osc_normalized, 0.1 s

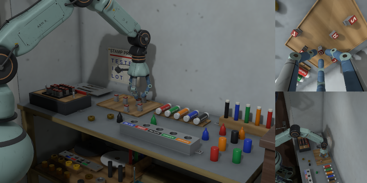R 571 -13 57, 0 0 -100, 91 42 0, 26, tips 0 -21 146, 18 11 147, -18 10 146. Base. Camera -409 -1071 517, 65 70 -29, 74 -68 1

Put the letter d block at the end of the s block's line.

[0.000, 0.000, -0.009, 0.000, 0.000, 0.000, 0.64, 0.000, 0.000, 0.000, 0.000, 0.000, 0.000, 0.000, 0.000, 0.000, 0.000, 0.000, 0.000]
